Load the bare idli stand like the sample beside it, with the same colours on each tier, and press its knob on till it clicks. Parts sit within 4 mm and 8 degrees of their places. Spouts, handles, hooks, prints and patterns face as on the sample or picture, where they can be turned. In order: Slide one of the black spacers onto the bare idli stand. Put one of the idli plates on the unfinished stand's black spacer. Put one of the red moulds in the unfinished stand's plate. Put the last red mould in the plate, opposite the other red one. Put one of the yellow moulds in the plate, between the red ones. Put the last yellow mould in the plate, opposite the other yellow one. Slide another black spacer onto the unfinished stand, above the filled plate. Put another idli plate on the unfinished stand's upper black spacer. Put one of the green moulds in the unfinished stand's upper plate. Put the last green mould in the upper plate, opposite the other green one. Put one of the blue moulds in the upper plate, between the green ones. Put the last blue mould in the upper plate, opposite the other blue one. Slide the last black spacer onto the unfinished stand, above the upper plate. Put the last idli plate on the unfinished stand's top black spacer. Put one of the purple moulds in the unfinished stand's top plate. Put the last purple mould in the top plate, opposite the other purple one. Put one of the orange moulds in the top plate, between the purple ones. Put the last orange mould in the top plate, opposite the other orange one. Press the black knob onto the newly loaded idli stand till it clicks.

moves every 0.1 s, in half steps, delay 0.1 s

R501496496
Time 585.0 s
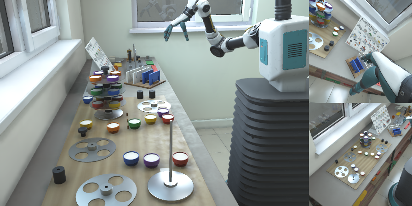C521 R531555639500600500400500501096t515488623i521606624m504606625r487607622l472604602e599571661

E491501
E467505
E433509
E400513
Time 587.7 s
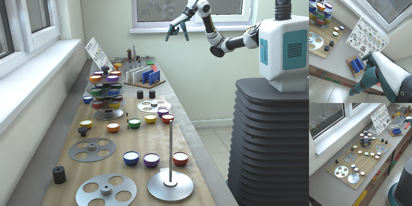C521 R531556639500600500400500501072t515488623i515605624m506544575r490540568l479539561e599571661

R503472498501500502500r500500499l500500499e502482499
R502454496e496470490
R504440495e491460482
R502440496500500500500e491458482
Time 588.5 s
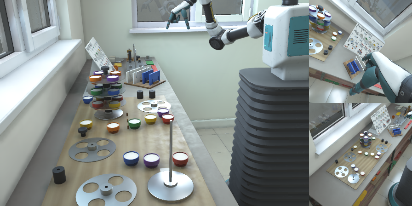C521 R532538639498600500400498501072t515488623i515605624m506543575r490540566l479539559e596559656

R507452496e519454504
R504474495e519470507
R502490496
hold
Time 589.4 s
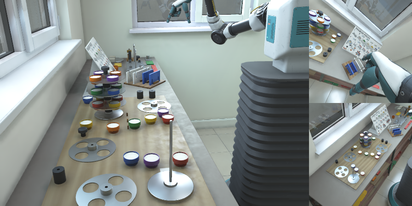C521 R533531639497600500400497501072t515488623i515605624m506543575r490540566l479539559e598551656

hold
R495512489496502498500t500504502i500492502
R487530480492504495500t500512502i500483502
R476552463485506495500t500513501i500484501
R467568452482510497500t500511501i500489500
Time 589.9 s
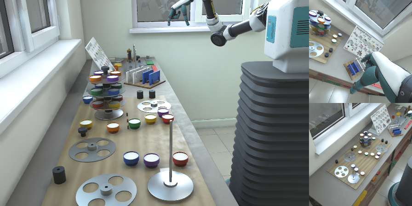C521 R531535637499600496400499503058t515495624i515592626m506543575r490540566l479539559e597553654

R460584440479512501500t500506500i500491500
R457592435479514501500i500496500
R453594430481516503500t500502498i500496500
R452594428481518503500t500508499
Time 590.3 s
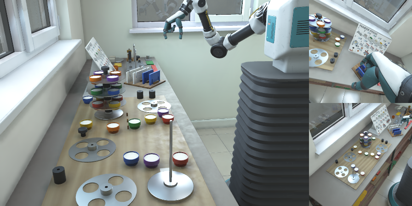C521 R523553625498598481401500511045t515504625i515582626m506543575r490540566l479539559e594568642

R452592428483518503500t500503500i500495500
R452592428483520503500t501518499i502480497m500500497r500500498l500500498
R453592430484520505500t500505500i500496500m500500499r500500499l501500500
R453594430484520505500t499501500i499507500m500500501r500500501l500500501
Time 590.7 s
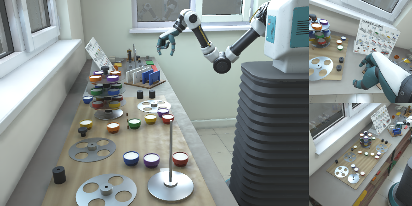C521 R512572610493595469403500524025t516516624i516569624m506543573r490540565l479539558e592585617

R454596432485522507500t499495500i499512501r500500501
R457594435484522508500
R463592441485520507500
R468582449487518506500
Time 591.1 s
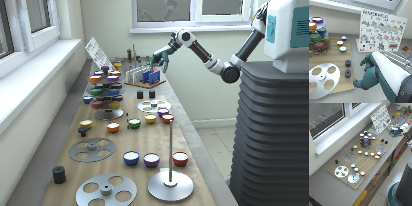C521 R503592596484590460407500538034t515513624i515581625m506543575r490540566l478539560e597593595

R477566460492514505500
R485550472494510506500
R493526485
hold
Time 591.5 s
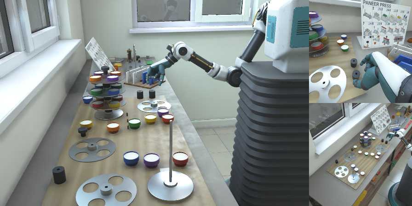C521 R498605589478587457411500546035t515513624i515581626m506543575r490540566l478539560e602596585

R502496499500500500500
hold
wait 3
R503492498
hold
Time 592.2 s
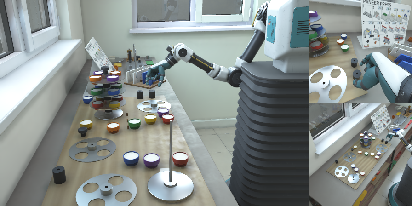C521 R498606589477587457411500546035t515513624i515581626m506543575r490540566l478539560e603596584

hold
R501496497
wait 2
R497514495498500501500t500506500i500495500
R491532494498502501500
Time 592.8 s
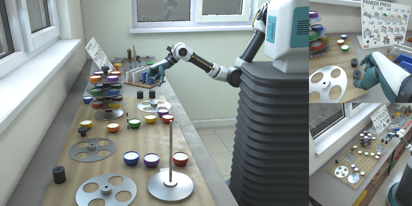C521 R498605589477587457411500546034t515513624i515581626m506543575r490540566l478539560e603596584

R491544494t500506500i500495500
R494538494498502501500t500504500i500495500
R500528496t500504500i500495500
R501516497t500503500i500494500
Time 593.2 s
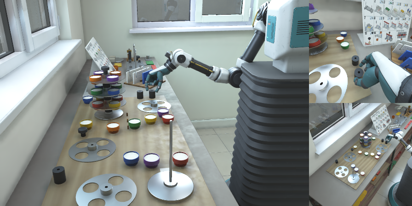C521 R496614588477587456412500547024t515520624i515574626m506543575r490540566l478539560e604596584

R502506499t500504500i500494500
R502502499t500504500i500494500
Rt500504500i500494500
Rt500503499i500495499
Rt500509498i501490497m500500497r500500498l501500498
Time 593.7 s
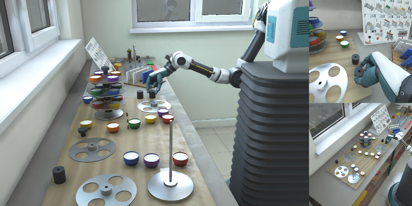C521 R496616588476586456412500547017t515523625i515568626m506543575r490540566l478539560e605597584

Rt501516496i502484495r500500497
Rt501518496i502484495m500500497r500500497l501500497
R502488499t501518495i502484495m500500497r500500497
R503474501t501514496i502487496m500500497r500500497l500500498
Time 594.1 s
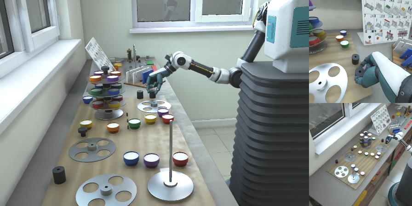C521 R496616588476586456412500547014t515525624i515565625m506544572r490540564l479539557e605597584

R507450507500504500500t501509498i501492498m500500497r500500497l500500498
R513428520500508500500t501507499i501493499m500500497r500500497l500500498
R521410537501514502500t501507499m500500497r500500497l500501498
R530402555500520500500m500500497r500501498l500501498
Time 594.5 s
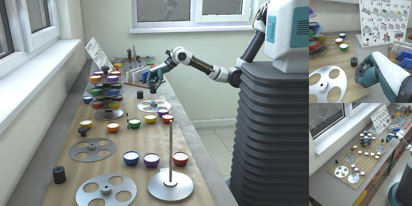C521 R497608590475586456413500549015t515525624i515566625m506544568r490540560l479539555e604596584

R537402566500524500500t501508499i501492498m500500497l500501498
R543404575500528500500t501510498i501490497m500501498r499501499
R545416575500528500500t501512497i502488496m500501498r499501498l500501499
R543430572502526499500t501514496i502487496l500501499
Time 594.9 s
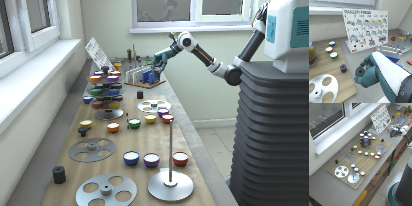C521 R503589603468586461422500563015t515525624i515565625m506544564r490541558l479541552e601595592

R537448562502522499500t501515496i502486496r500501499
R529462546502518499500t501517496i502484495r500502499
R519478526500512500500t502514497i502487496
R509488511t501508498i501492498
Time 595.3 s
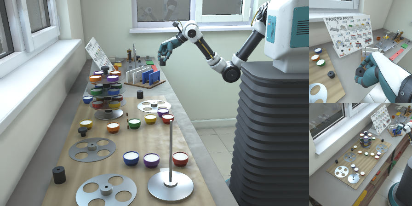C521 R510578616462587467433500574014t515526624i515565625m506545563r490542556l478542551e601594603

Rt501506499i501494499
hold
Ri501493498m500500501
hold
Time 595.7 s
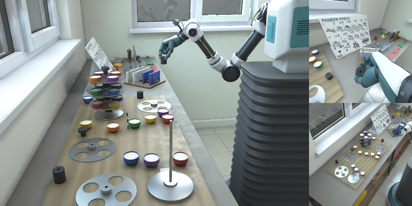C521 R511577618461586468435500576015t515525624i515566626m506545563r490543556l478542551e601594605

hold
B500501502
B501502508
R502496496 B502504516
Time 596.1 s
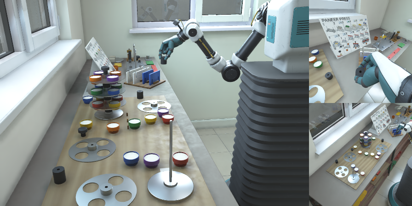C521 R511577618462586467435500576015t515525624i516565625m506545564r490543556l478542551e601594605

B502507525
B503510534
B504512543
B504514551
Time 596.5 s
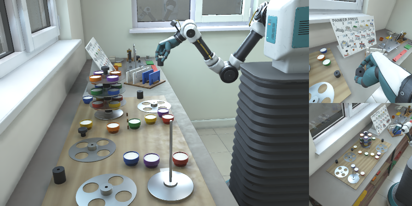C521 R505577606464586465430500571015t515525624i516565625m506545564r490543556l478542551e596594599

B504516557
B505518563
B506519568
B506520574
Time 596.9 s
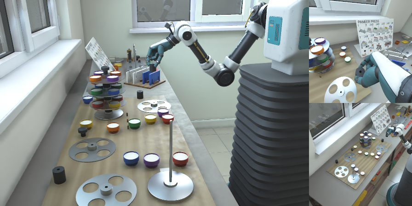C521 R495577575470586459419500558015t515525624i516565625m506545564r490543556l478542551e586594583

B506521577
B506523580
B506524582
B506524584
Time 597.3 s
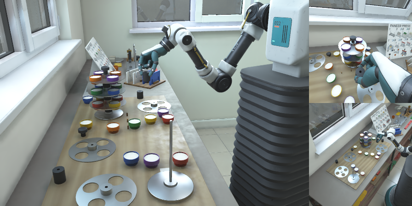C521 R490577531480586454408500539015t515525624i516565625m506545564r490543556l478542551e576594560

B506523582
B506522581
B506522580
B506522577
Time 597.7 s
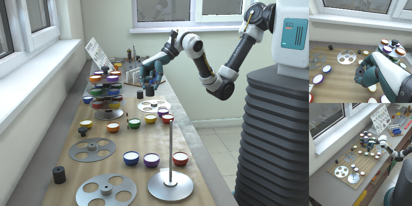C521 R496577483492587450401500514015t515525624i516565625m506545564r490543556l478542551e572594532

B505521573
B505519569
B505517563
B505516557
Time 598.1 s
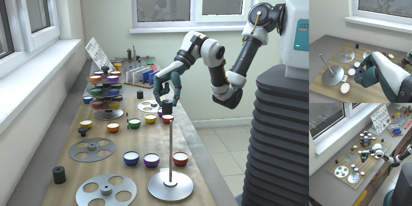C521 R512577442504587450400500492015t515525624i516565625m506545564r490543556l478542551e575594508

B504514550
B503512542
B503510535
B503507526
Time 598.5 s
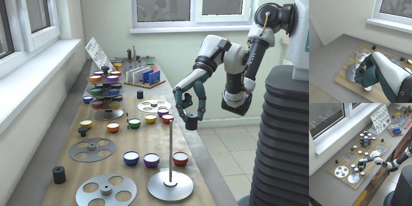C521 R527577417511587451403500477015t515525624i516565625m506545564r490543556l478542551e580594492

B502504517
B500502509
hold
hold
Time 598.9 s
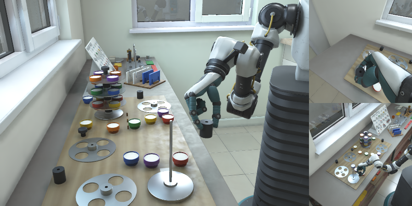C521 R534577408514587452404500471015t515525624i516565625m506545564r490543556l478542551e582594486

hold
hold
R489482498
R473462497
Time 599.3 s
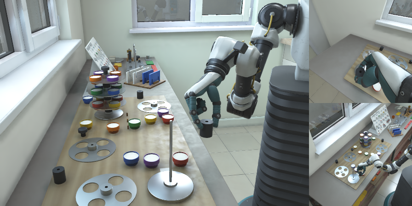C521 R534577409514586452404500471015t515525624i516565625m506545564r490543556l478542551e582594486

R451438494500498500500
R438428492
R428432493t501508498i501494499r500500501
R429450491
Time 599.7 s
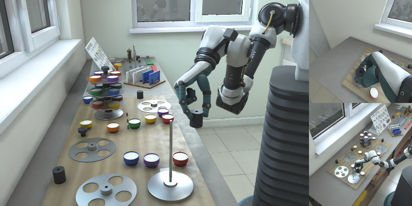C521 R525567407515587452404500470015t515525624i516565625m506545564r490543556l478542551e569586484

R438476492
R453494495
R475502498t501508498i501490497r500500499
R493498500t500506499i500492498
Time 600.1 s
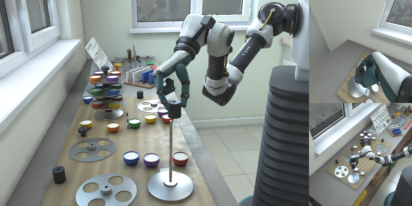C521 R512562406515587452404500470015t515526624i516566626m506545564r490543557l478542551e559578484

hold
Rt501507499
Ri501493499
hold
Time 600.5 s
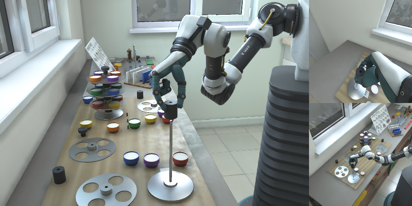C521 R510562406515586452404500470015t515525624i515566625m506545564r490543556l478542551e558578484

hold
R504498501
hold
hold
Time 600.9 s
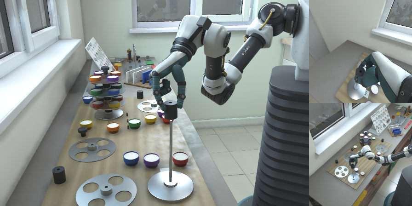C521 R510562406515586452404500471015t516526624i515566626m506545564r490543556l478542551e558578484

hold
R505496496
R506496492
R504498493
R504500498
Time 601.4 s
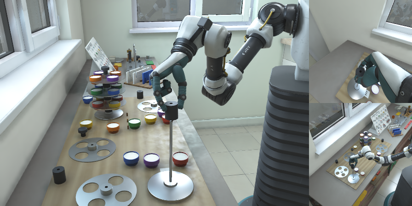C521 R511563405515586452404500470015t516526624i515566626m506545564r490543556l478542551e559578483

R502504501
R502506501t499507499i501492498
R502506501
R503506502
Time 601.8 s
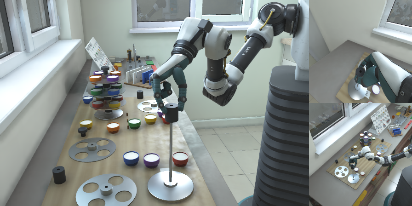C521 R511564404515586452404500470015t515526624i515566626m506545564r490543556l478542551e560579483

R503508502
R503508502
hold
hold
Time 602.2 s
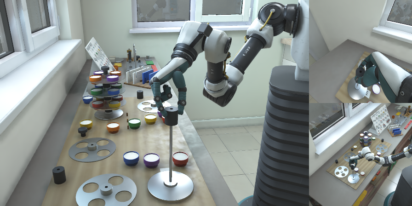C521 R511566404515586452404500471015t514525624i515566626m506545564r490543556l478542551e560580485

R503496499
hold
Rt502507498i501493498
R503508502
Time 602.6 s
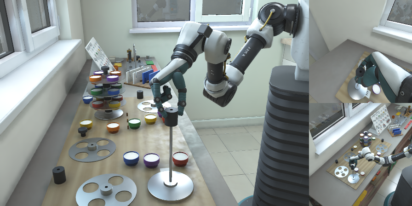C521 R511567404515586452404500471015t514525624i515566626m506545564r490543556l478542551e560580485

R503528502
R502554501
R502572501
R502584501
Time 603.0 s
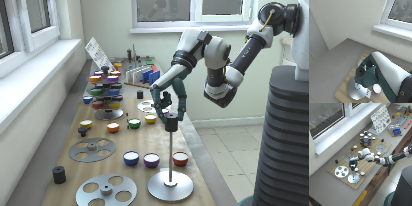C521 R511572404515587452404500471015t515526624i515565625m506545564r490543556l478542551e562582487

R502586501t500508499
R502586501
R503588502
R504586501
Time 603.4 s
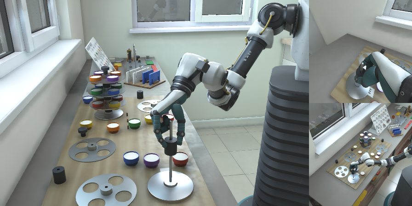C521 R511590404515587452404500470014t515526624i515565625m506545564r490543556l478542551e567588494

R503580502
R502564501
R502546501
R502526501
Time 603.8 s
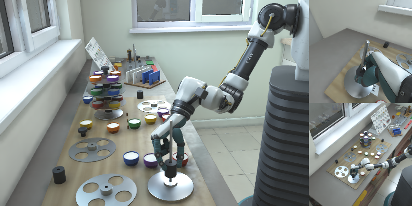C521 R511607404515586452404500470014t515526624i515565625m506545564r490543556l478542551e572592497

hold
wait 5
R502494501
hold
hold
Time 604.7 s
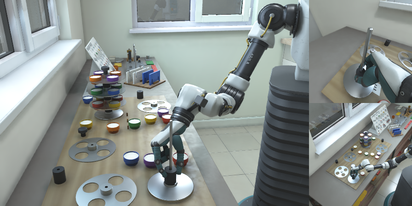C521 R511611404515586452404500471014t515526624i515565625m506545564r490543556l478542551e573593498

R502496501t500504499i501497499
Rt500501500i500500501
Rt500498500i500502500
Rt500496500i500504500
R502494501t500490500i500511500m500500502r500499502l500499501
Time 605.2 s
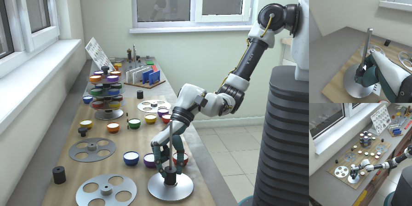C521 R511611404515586452404500471016t515525625i515566626m506545564r490543556l478542551e573593498

R502488501t500488500i500513500m500499506r500498504l500500503
R502480508t500492500m500499507r500499503l500499503
R496474521m500499507r500499506l501498506
R474470545500502500500
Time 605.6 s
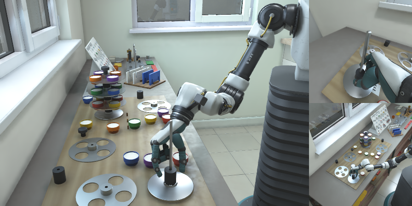C521 R510609405515586452404500471033t515513625i515579626m506544569r490541559l478541554e572593498

R452470569500504500500m500500503r500499505l500500503
R425476580498506499500r500500502l500500502
R407482582498508499500r500500502
R396490577498510499500r500500501
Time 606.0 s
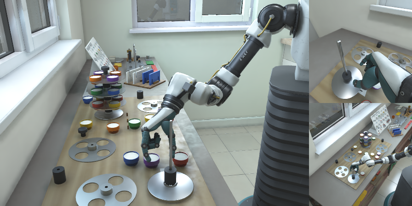C521 R501604417514586451404500473034t515513625i515580625m506543574r490540565l478539559e561588512

R393494573500512500500
R392500575500514500500
R392504575502514501500
R394512576502514501500
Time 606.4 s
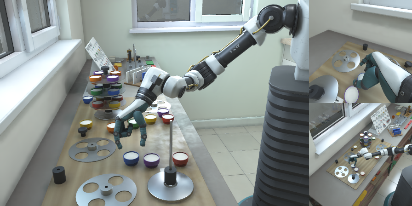C521 R479604432510586450402501481034t515513625i515580625m506543574r490540566l478539559e549575524

R397514575501514503500
R407518570501512503500
R418520565502512501500
R437522552502510501500
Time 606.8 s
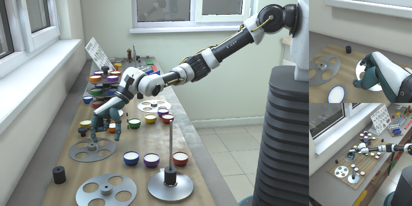C521 R458607447506586450401500489034t515513625i515580625m506543574r490540566l478539559e544568525

R457518536
R479510517502504501500
hold
hold
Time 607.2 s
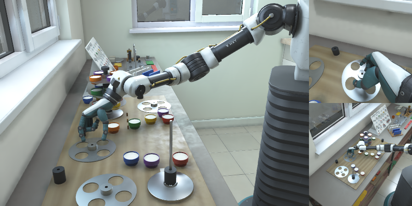C521 R447611455503587450400500494034t515513625i515580625m506543574r490540566l478539559e542567520

R504496501
hold
R500502507t500505500i500495500
R494512513
